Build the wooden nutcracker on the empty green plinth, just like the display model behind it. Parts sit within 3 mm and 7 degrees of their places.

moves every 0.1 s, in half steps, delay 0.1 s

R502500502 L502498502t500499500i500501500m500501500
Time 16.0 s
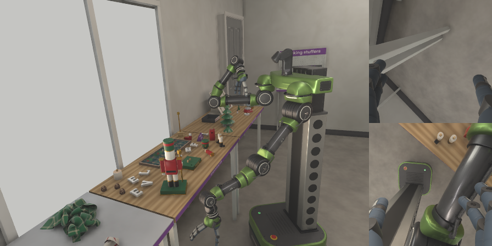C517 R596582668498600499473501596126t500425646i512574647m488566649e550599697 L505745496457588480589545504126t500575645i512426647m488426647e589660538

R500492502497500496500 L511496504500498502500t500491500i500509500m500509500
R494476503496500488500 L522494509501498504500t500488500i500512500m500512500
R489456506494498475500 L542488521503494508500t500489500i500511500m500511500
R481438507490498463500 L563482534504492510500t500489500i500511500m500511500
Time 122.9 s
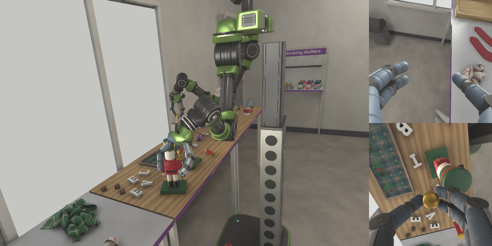C517 R479598610503600496581495441015t500483645i512514647m488515647e559591629 L482588412469570436409498542065t500542645i512459646m488459647e541595509

R556440365532436495500
R571458403539436491500
R578478444543440491500
R566502481539454489500
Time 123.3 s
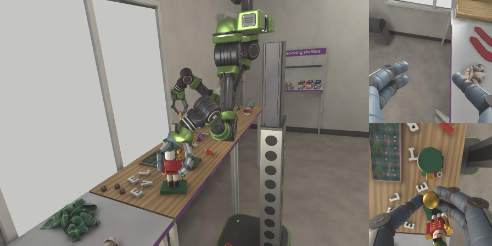C517 R488589590505598518597500475015t500483645i512514647m488515647e559587615 L482588412469570436409498542065t500542645i512459646m488459647e541595509

R551518500529466491500
R529520505517480495500
Rt500508498m500492497
hold
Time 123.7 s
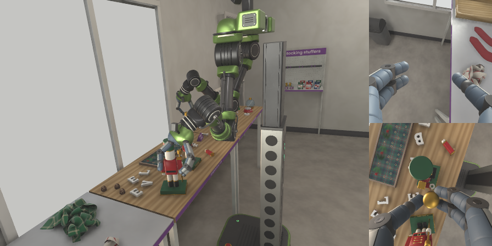C517 R494591590505595531599498489015t500483645i512514647m488515647e563589614 L482588412469570436409498542065t500542645i512459646m488459647e541595509

R504502501
hold
hold
hold
hold
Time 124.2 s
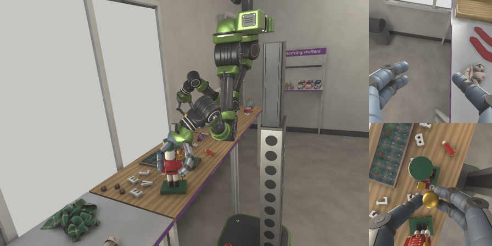C517 R494591590505595531600498490015t500482646i512514647m488515647e564589614 L482588412469570436409498542065t500542645i512459646m488459647e541595509

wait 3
R504502501
R506506501
R507510503
R507512503
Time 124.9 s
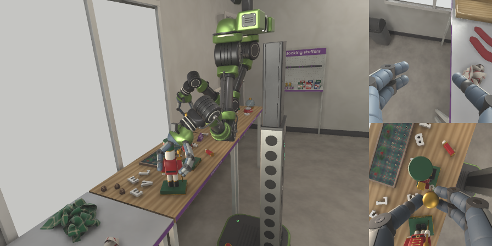C517 R494592590505595531599498490015t500482646i512514647m488515647e564589614 L482588412469570436409498542065t500542645i512459646m488459647e541595509

R507512503
R504510501
R504510501
R502510502
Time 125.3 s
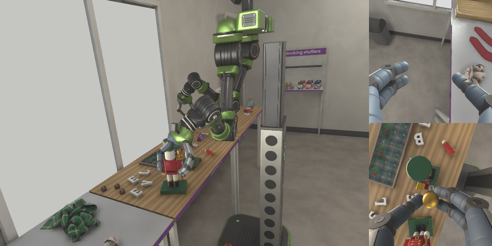C517 R495594590505595531600498490015t500482646i512514647m488515647e566590615 L482588412469570436409498542065t500542645i512459646m488459647e541595509

R504510501
hold
hold
hold
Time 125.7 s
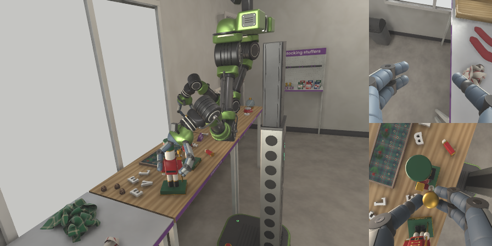C517 R495595590505595531600498490015t500482646i512514647m488515647e566591616 L482588412469570436409498542065t500542645i512459646m488459647e541595509

hold
R502518502
R500536502
R502558502
R502570502
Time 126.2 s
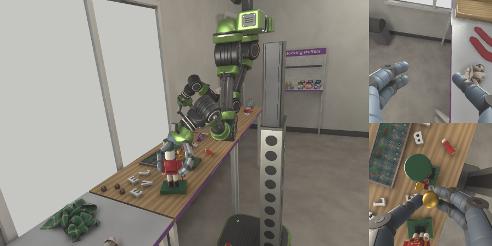C517 R495598590505595531600498490015t500482646i512514647m488515647e567591616 L482588412469570436409498542065t500542645i512459646m488459647e541595509

R502576502
R504580501
R502580502
R502582502
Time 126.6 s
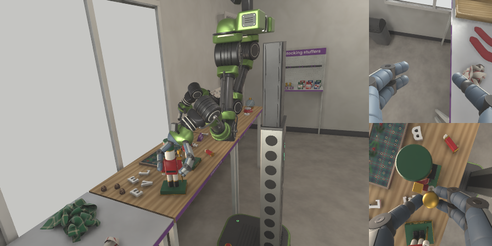C517 R495609590505595532599498490015t500482646i512514647m488515647e571594619 L482588412469570436409498542065t500542645i512459646m488459647e541595509

R502576502
R504566501
R504544501
hold
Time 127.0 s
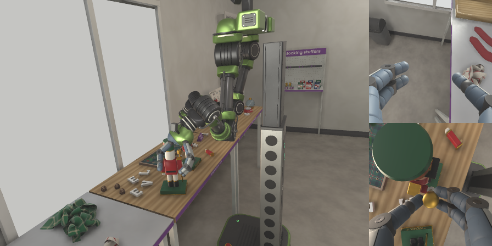C517 R495623591505595532599498490015t500482646i512514647m488515647e575596622 L482588412469570436409498542065t500542645i512459646m488459647e541595509

R502510502
hold
hold
hold
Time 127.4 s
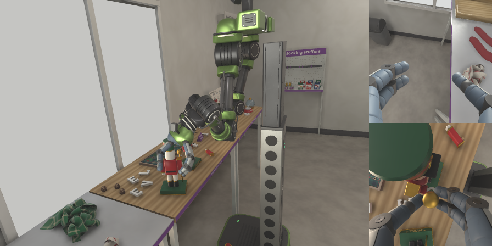C517 R495625591505595531600498490015t500482646i512514647m488515647e575596623 L482588412469570436409498542065t500542645i512459646m488459647e541595509

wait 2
R502500502
R504502501
R504504501
R504506501
R502510502
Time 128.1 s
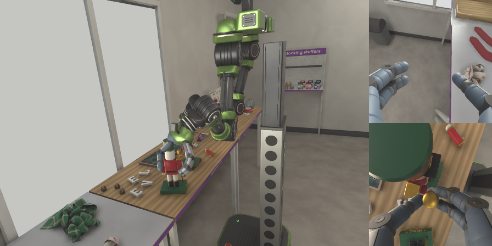C517 R495625591505595531599498490015t500482646i512514647m488515647e575596623 L482588412469570436409498542065t500542645i512459646m488459647e541595509

R502512502
R502514502
R502514500
R502516500
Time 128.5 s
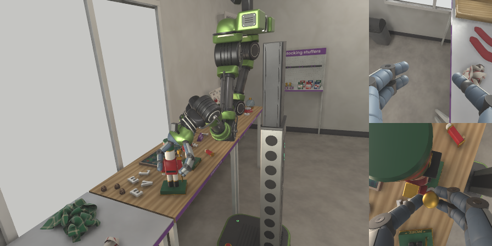C517 R495628591505595531599498490015t500482646i512514647m488515647e576596623 L482588412469570436409498542065t500542645i512459646m488459647e541595509

R502516502
R502514502
R502514502498500502500
R502512502
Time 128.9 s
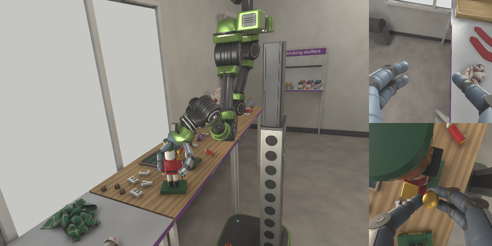C517 R495630591505595531599499490015t500482646i512514647m488515647e576597624 L482588412469570436409498542065t500542645i512459646m488459647e541595509

hold
R504502501500500500500
hold
hold
hold
